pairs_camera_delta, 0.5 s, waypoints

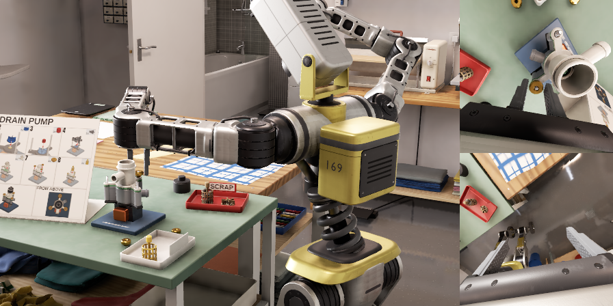R 255 -228 2060, 0 96 27, 74 -18 65, 110. L -255 50 1894, -2 97 23, -97 3 -22, 31. Base. Camera 704, 0 -96 -27

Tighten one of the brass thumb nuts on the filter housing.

R: position x=+0 y=+0 z=+0 | L: position x=+1 y=-16 z=-3 rotation rx=+0.8 ry=-30.2 rz=-7.4 | base forward=+0 left=+0 turn_left=+0.0
